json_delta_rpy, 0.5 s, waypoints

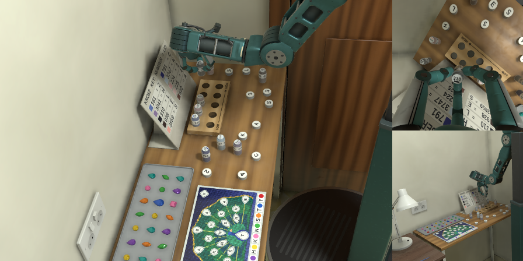R 527 0 155, 1 -27 -96, -46 85 -25, 21, tips 0 -18 152, 17 10 152, -16 9 152. Base. Camera -205 1067 1258, 40 -55 -74, -86 -51 -9

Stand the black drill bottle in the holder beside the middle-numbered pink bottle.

{"arm": {"position": {"x": 0.3, "y": 0.0, "z": -51.2}, "grip": 0.04, "thumb": {"thumb_x": 0.0, "thumb_y": 9.1, "thumb_z": -4.0}, "index": {"index_x": -15.0, "index_y": -8.0, "index_z": -8.0}, "middle": {"middle_x": 14.0, "middle_y": -6.0, "middle_z": -7.0}}}
